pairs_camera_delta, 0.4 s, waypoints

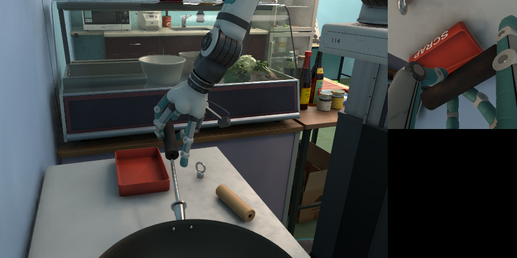R -64 11 830, -49 73 48, -86 -31 -40, 29, tips 0 -24 146, 95 -31 143, 13 18 146, -12 18 146, -89 -29 145. Base. Camera 480, 2 -92 -38

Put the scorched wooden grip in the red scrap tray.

position x=-21 y=-11 z=+21 rotation rx=+0.0 ry=-0.4 rz=-0.1 grip=-14 thumb thumb_x=+0 thumb_y=+12 thumb_z=-6 index index_x=+5 index_y=-1 index_z=-3 middle middle_x=-3 middle_y=-9 middle_z=-4 ring ring_x=+4 ring_y=-10 ring_z=-5 little little_x=-1 little_y=+0 little_z=+0 | base forward=+0 left=+0 turn_left=+0.0
